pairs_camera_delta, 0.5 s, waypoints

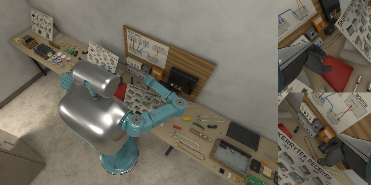R 88 -53 1337, -3 58 81, 34 -76 56, 35, tips 15 22 125, 21 72 126, 4 72 125. L -198 -85 1510, 10 71 70, -87 40 -28, 32, tips 15 -24 124, 21 -70 126, 4 -70 125. Base. Camera 1418, 1 -54 -84

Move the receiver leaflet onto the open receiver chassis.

R: position x=-2 y=-1 z=+1 rotation rx=-0.1 ry=+0.1 rz=-0.1 grip=+1 thumb thumb_x=+0 thumb_y=-1 thumb_z=-1 index index_x=+0 index_y=+0 index_z=-1 middle middle_x=+0 middle_y=+0 middle_z=+0 | L: position x=-1 y=-1 z=+1 rotation rx=-0.1 ry=+0.1 rz=-0.1 grip=-1 thumb thumb_x=+0 thumb_y=+0 thumb_z=+0 index index_x=+0 index_y=-1 index_z=+0 middle middle_x=+0 middle_y=+0 middle_z=+0 | base forward=-5 left=-37 turn_left=+0.0
